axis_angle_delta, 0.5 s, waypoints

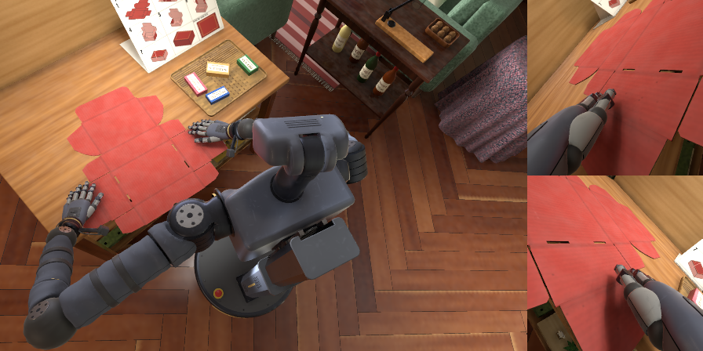R 438 13 759, 7 6 -100, 73 68 9, 30, tips 55 104 74, 26 143 97, 4 154 101, -17 145 98, -39 121 88. L 333 506 759, 8 -2 -100, -95 31 -8, 31, tips 56 -104 74, 27 -144 96, 3 -155 101, -18 -145 98, -40 -121 88. Base. Camera -110 261 1917, 27 -30 -91, -43 -89 16

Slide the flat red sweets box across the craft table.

right position: -0.7 -0.8 -0.2; rotation: -0.48 0.59 0.65 1.3; gripper: 2.7; thumb: 0.0 0.0 0.0; index: 0.1 -0.1 0.0; middle: 0.1 -0.5 0.5; ring: 0.0 0.0 0.0; little: 0.0 0.1 -0.2
left position: -0.5 -0.5 -0.2; rotation: -0.12 0.29 -0.95 1.8; gripper: 2.8; thumb: -0.1 0.0 0.0; index: 0.0 0.1 0.1; middle: 0.5 0.6 0.5; ring: 0.0 0.1 0.0; little: -0.1 -0.2 -0.3
base: 0.0 0.0 0.0
